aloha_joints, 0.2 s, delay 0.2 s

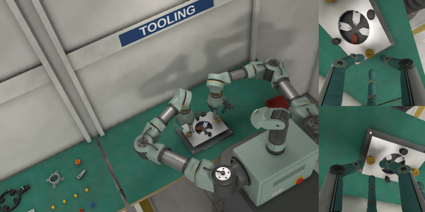R joints 92 16 -84 99 -127 118 147, 466 -20 113, 0 0 -100, 23 97 0, 42, tips 0 -30 146, 25 15 147, -25 15 147. L joints 88 36 -78 109 -132 125 -154, 466 158 112, 0 0 -100, -100 4 1, 42, tips 0 29 146, 25 -15 147, -25 -14 147. Torso joints 283. Base. Camera -482 547 1535, 62 -18 -76, -45 -88 -16
[1.528, 0.633, -1.367, 1.903, -2.311, 2.182, -2.681, 0.30, 0.000, 0.029, 0.146, 0.025, -0.015, 0.147, -0.025, -0.014, 0.147, 1.603, 0.288, -1.474, 1.734, -2.216, 2.052, 2.564, 0.30, 0.000, -0.030, 0.146, 0.025, 0.015, 0.147, -0.025, 0.015, 0.147, 0.283, 0.000, 0.000, 0.000]

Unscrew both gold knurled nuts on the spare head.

[1.485, 0.630, -1.463, 1.901, -2.292, 2.013, -2.790, 0.30, 0.000, 0.029, 0.147, 0.025, -0.014, 0.147, -0.025, -0.014, 0.147, 1.516, 0.302, -1.505, 1.748, -2.274, 1.990, 2.598, 0.30, 0.000, -0.029, 0.146, 0.025, 0.015, 0.147, -0.025, 0.015, 0.147, 0.283, 0.000, 0.000, 0.000]
